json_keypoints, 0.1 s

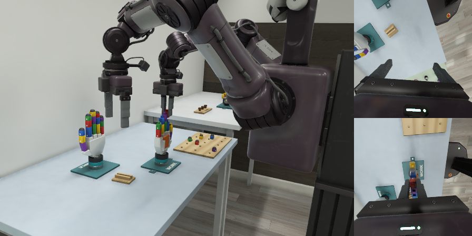R 513 -38 216, 0 0 -100, -99 -15 0, 17. L 444 311 270, 0 -1 -100, -91 41 0, 110. Base. Camera -105 860 466, 52 -82 -24, -84 -54 5
{"right": {"points": [513.1, -38.0, 335.8, 531.6, -35.4, 215.8, 495.1, -40.9, 215.8]}, "left": {"points": [443.6, 311.7, 390.0, 384.4, 337.7, 269.8, 502.9, 284.4, 270.2]}, "base": [0.0, 0.0, 0.000]}

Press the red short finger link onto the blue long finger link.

{"right": {"points": [512.6, -37.9, 334.0, 522.9, -36.5, 214.1, 503.1, -39.5, 214.0]}, "left": {"points": [443.7, 311.6, 389.9, 384.6, 337.6, 269.7, 503.1, 284.2, 270.1]}}
